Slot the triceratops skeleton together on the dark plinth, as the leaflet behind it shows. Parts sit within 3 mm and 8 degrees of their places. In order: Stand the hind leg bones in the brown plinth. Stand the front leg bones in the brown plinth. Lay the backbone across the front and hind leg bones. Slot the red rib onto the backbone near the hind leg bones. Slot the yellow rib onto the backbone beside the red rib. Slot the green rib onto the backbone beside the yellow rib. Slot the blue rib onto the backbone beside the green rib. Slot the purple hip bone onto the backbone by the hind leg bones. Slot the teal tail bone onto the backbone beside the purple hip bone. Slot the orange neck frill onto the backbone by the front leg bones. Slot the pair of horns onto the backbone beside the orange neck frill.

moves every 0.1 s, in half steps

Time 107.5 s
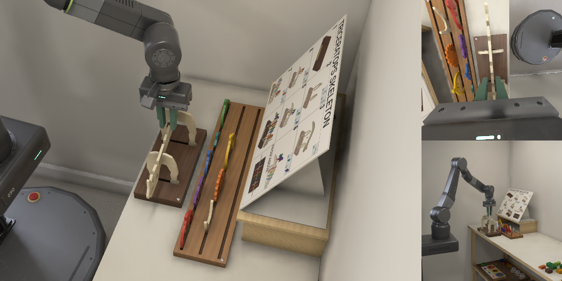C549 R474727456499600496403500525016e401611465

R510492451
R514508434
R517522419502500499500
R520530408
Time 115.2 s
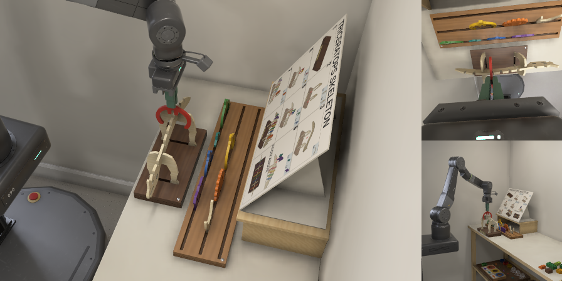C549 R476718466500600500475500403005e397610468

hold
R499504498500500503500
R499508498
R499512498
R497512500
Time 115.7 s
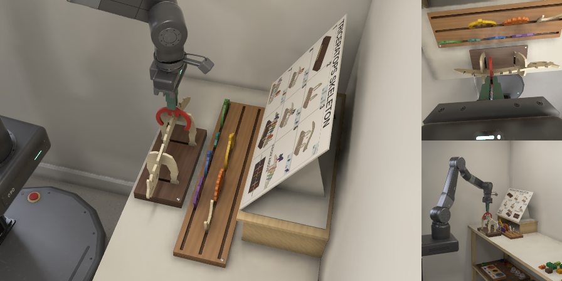C549 R476720466499600500475500403005e399611468

R497514500
R497514500
R496512498
R497514497
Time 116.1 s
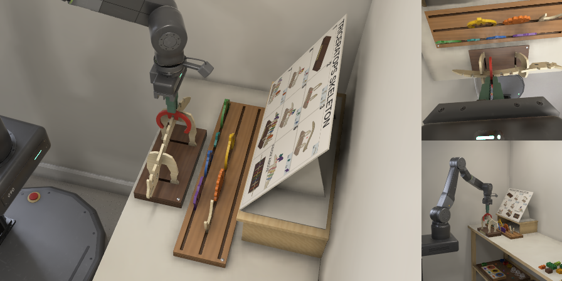C549 R476722466499600500475500403005e400612468

R499516498
R499518498
R497520500
R497520500
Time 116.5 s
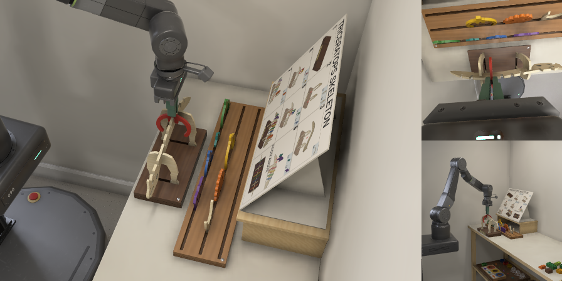C549 R476726466499600500475500403005e402613468

R497514500
hold
R497502500
R499498498
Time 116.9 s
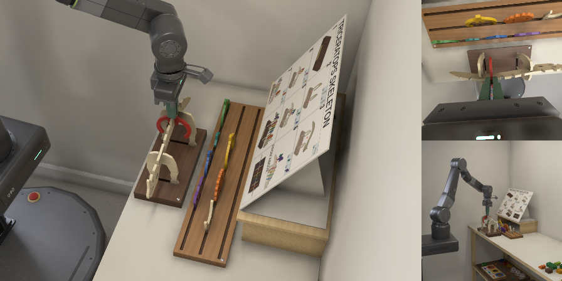C549 R476727466499600500475500403005e403613468

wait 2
R497498500
hold
R497498500500500500511
hold
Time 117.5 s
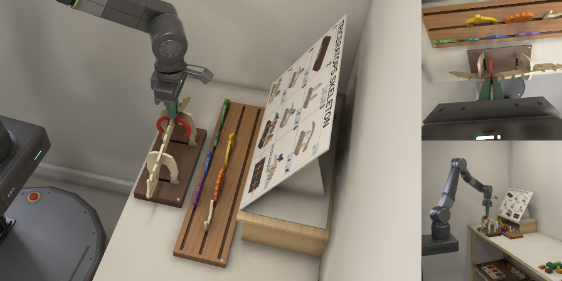C549 R476727466499600500475500403005e403613468

hold
hold
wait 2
R499480498
R502462499500504500500
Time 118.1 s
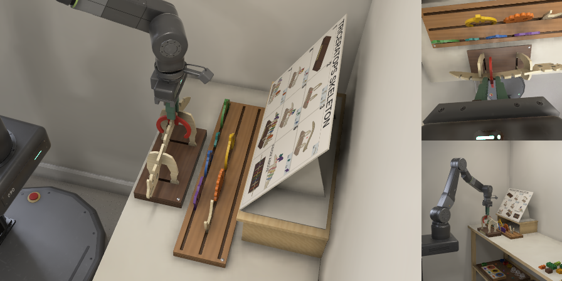C549 R476727466499600500475500403016e402613468

R509462498500512500500
R514474498500522500500
R524490497500532500500
R531504496500542500510
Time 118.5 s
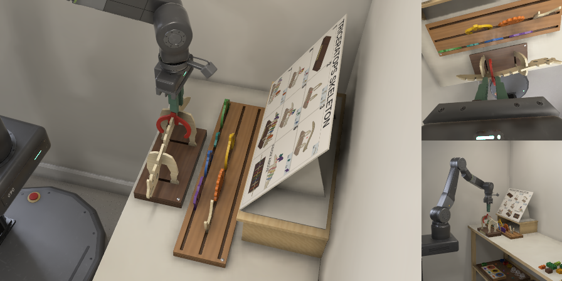C549 R480720466499600500461500408016e402612468

R541518496500554500500
R549528495499562498500
R553530494499568498500
R553530494500570497500
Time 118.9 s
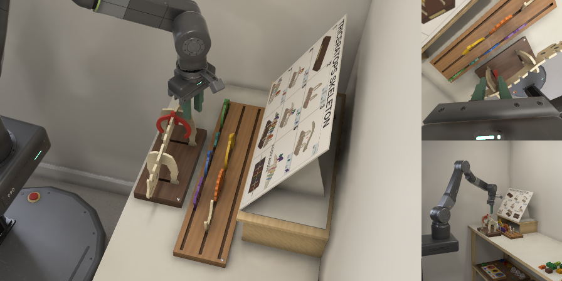C549 R488725465499600500430499429026e412618468

R553530494500570497500
R553530494499570498500
R554530492500570500500
R553530494499570498500
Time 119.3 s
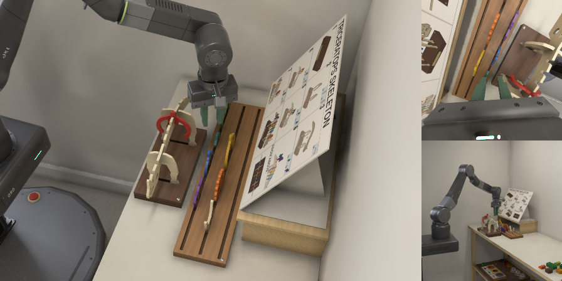C549 R502732463499600500402499480026e422627469

R549528495499564498500
R541524496500554497500
R530520495500540497500
R517516495500526500500
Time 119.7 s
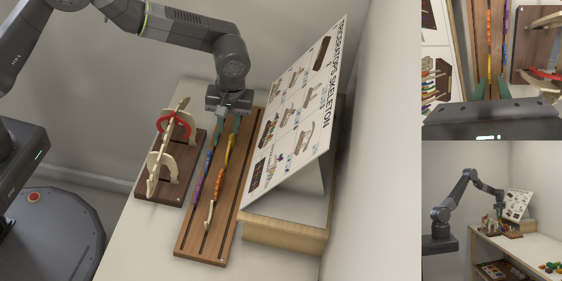C549 R511738462500600500402500520026e430634469

R507508499500512500500
hold
hold
hold
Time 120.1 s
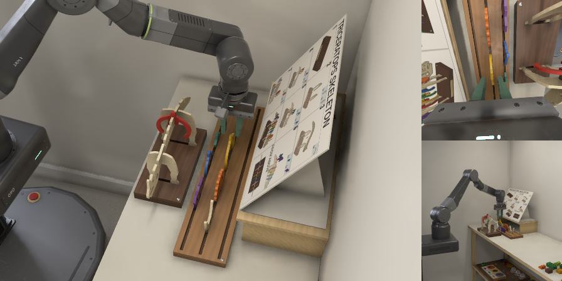C549 R512739462500600500403500525026e431635469

R496514498
R496528498500500497500
R496528498
R497516500
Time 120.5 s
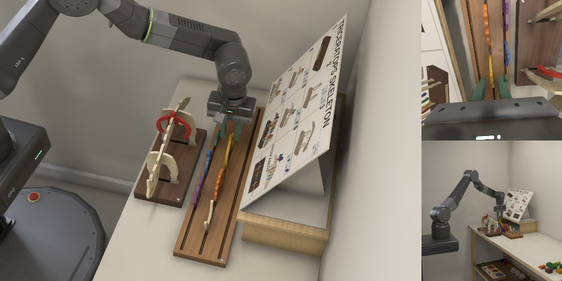C549 R512744462501600500403501525026e433637469

R499506498
R499500498
hold
R497498500500500500474
hold
R499498498
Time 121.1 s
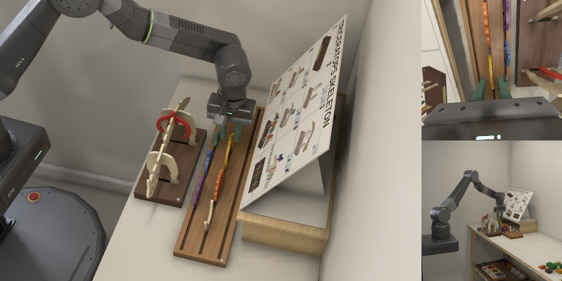C549 R512745462501600500403501525026e433637469

hold
hold
hold
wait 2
R497478500501500502500
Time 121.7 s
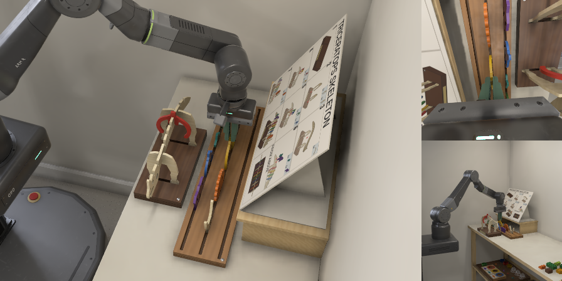C549 R512745462501600500403501525005e433637469

R497456500
R497434500500498500500
R492424499500494500500
R483424499500482500500
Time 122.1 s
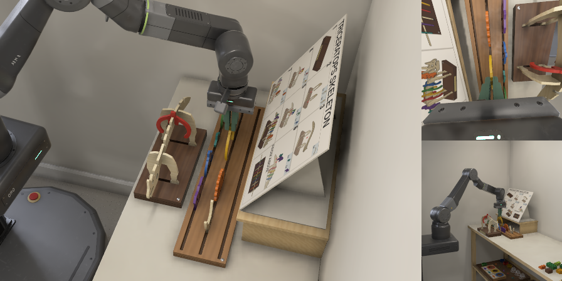C549 R512733462500600500403500523005e429632468

R473432497500470500500
R465442496501460502500
R458446497501452502500
R448446495500442500500
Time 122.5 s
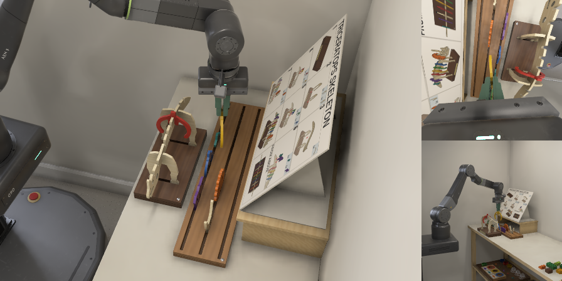C549 R505720462500600500400500495005e420624467

R442438495500434500500
R439434495500430500500
R439436495500428500500
R437436494501428502500
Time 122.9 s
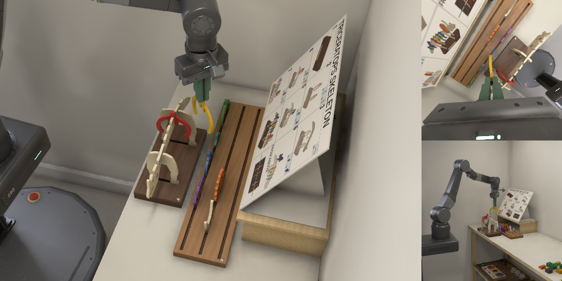C549 R493707461500600500415500447005e406615466

R439436495501430502500
R442438495498432501500
R445444495498436501500
R454460496500446500500
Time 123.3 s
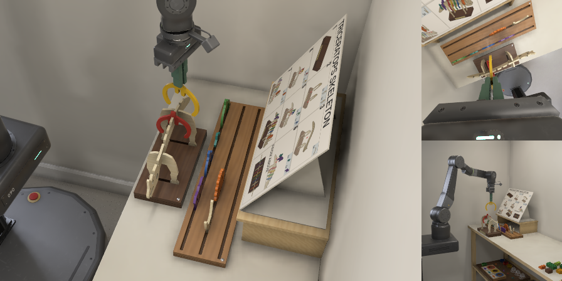C549 R482696460500600500446500416005e393608464

R462478496501458502500
R473502497500470503500
R482526497498480501500
R490558501500490500500
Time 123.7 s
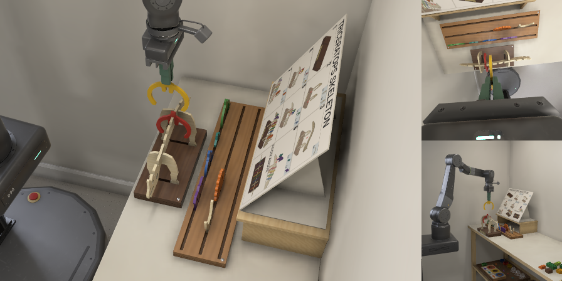C549 R475694460499600500473499404005e388606464

R496582501
R499592498
R499586498
R497566500
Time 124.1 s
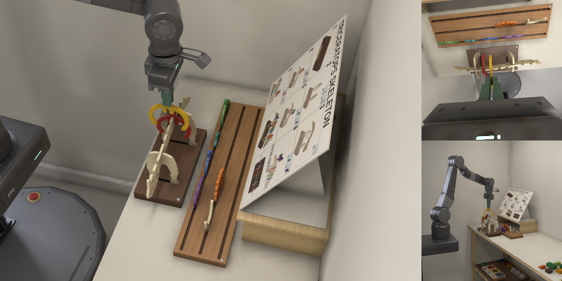C549 R475712460498600500475500403005e395609465

R497544500
R499520498
hold
hold
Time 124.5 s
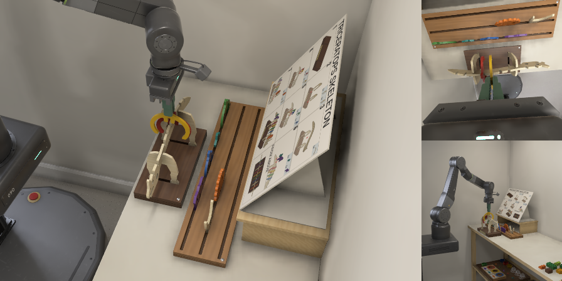C549 R475719460499600500475500403005e397610465

hold
R497502500499498498500
R497508500
R497512500
R498512501502500499500
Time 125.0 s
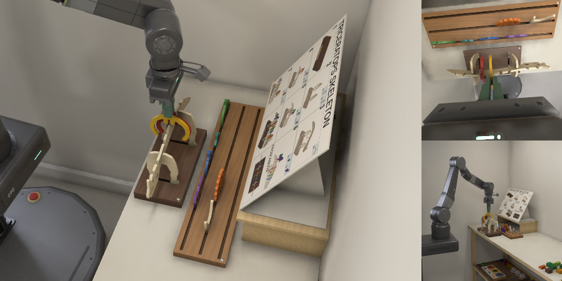C549 R475720460499600500475499403005e398610465

R498512501
R499512498
R499512498
R496514498
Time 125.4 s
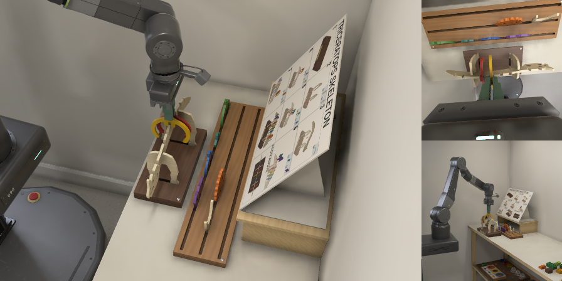C549 R475723460500600500475500403005e399611465

R496518498
R497520500
R497520500
R497520500
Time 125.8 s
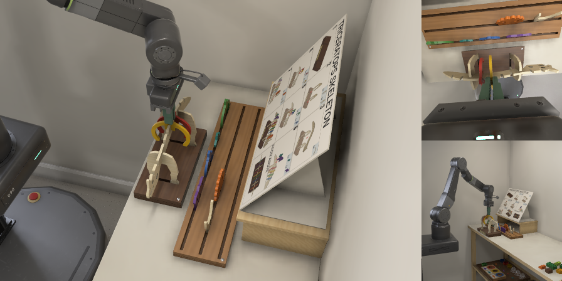C549 R475726460500600500475500403005e401612466

R497514500
hold
R497500500
R499498498
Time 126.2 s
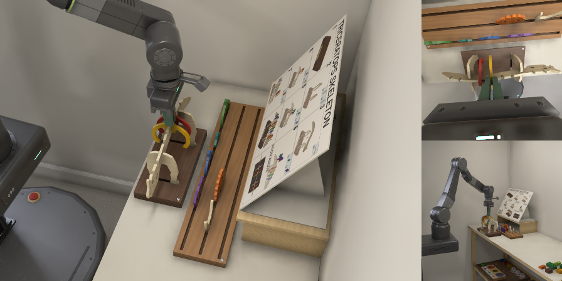C549 R475727460500600500475500403005e402612466

hold
R497496500
hold
hold
hold
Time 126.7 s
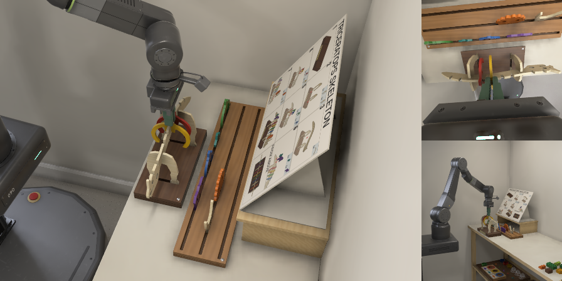C549 R475727460500600500475500403005e401612466

R499498498500500500511
hold
hold
hold
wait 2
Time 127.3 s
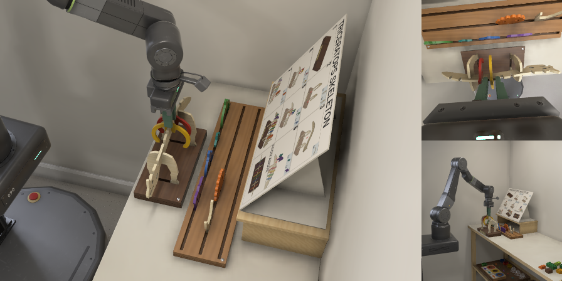C549 R475727460499600500475500403016e402612466

R497478500
R497458503
R501452507500508500500
R509462513500516500500
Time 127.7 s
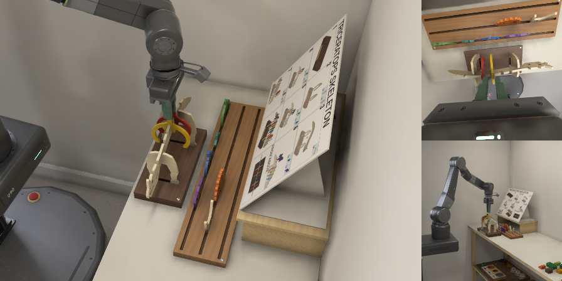C549 R475721460500600500473500404016e398610466

R518480521500526500500
R526498530500536500510
R537518542500550500500
R545532551500560500500
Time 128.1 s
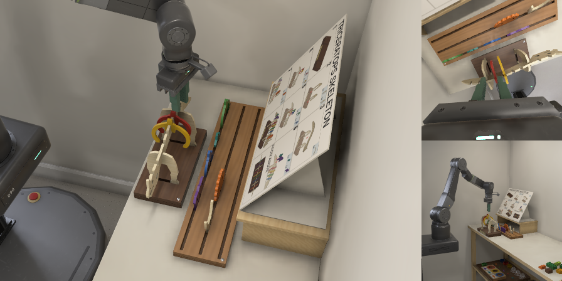C549 R482721468499600500444500417026e402613468

R553540557500568500500
R554542559499572498500
R554544562500574497500
R554542562502574499500
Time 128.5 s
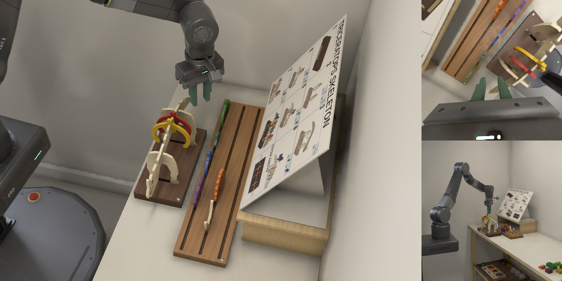C549 R494730481500600500410500457026e414621476

R554542559502574499500
R553542560499574498500
R549538556499570498500
R544534550502560499500
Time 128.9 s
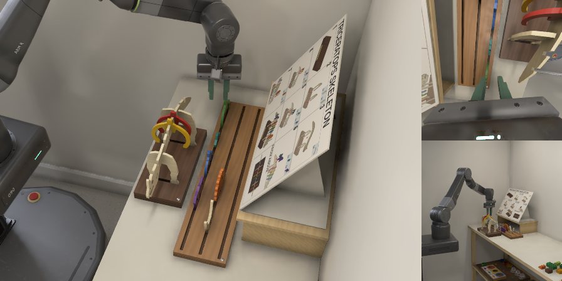C549 R506739493499600499400499507026e425632483

R532528533502544499500
R518520521502528499500
R506510510502514499500
hold
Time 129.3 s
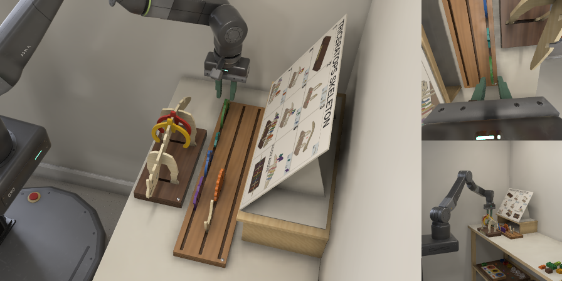C549 R510743498500600500403500526026e430638487

hold
hold
R499512498
R499524498
R499524498
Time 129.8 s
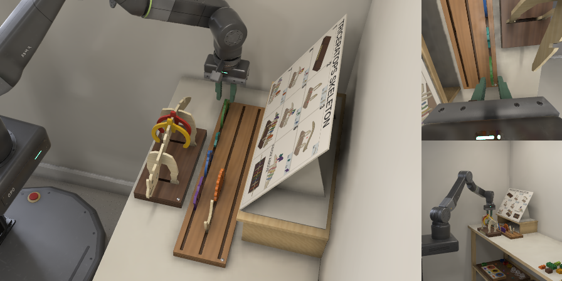C549 R510746498500600500403500525026e431639487

R499514498
hold
R497500500
R497498500499498498474
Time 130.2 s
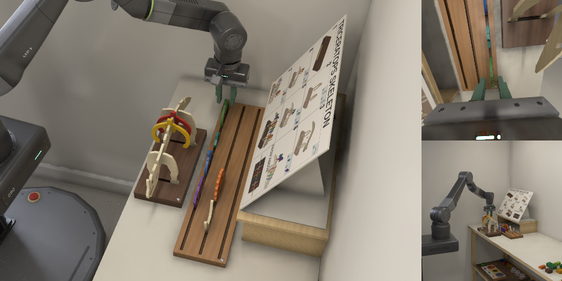C549 R510748498500600500403500525026e432640487

hold
R499498498500500500500
hold
hold
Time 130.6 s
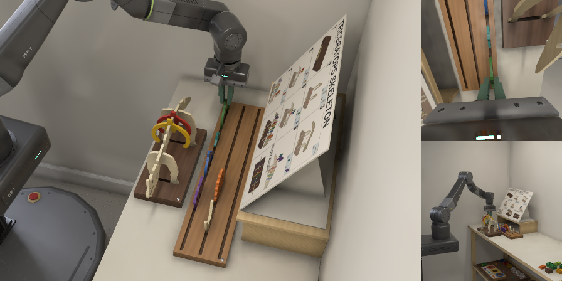C549 R510748498500600500403500525009e432640487

hold
hold
hold
R497478500
R496458498502500499500
